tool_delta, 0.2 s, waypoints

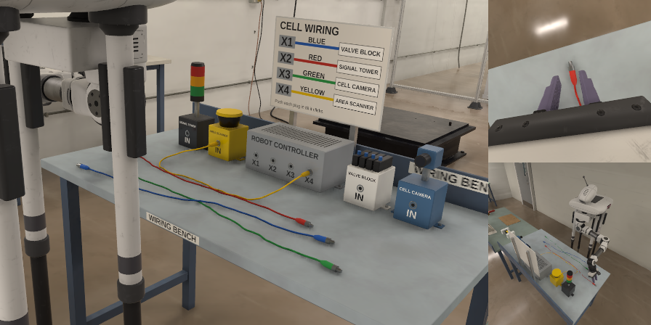R -418 513 1772, -31 91 29, 70 0 72, 32. Base. Camera 584, 2 33 94, 100 -5 0

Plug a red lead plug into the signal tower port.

R492501521 B500500500
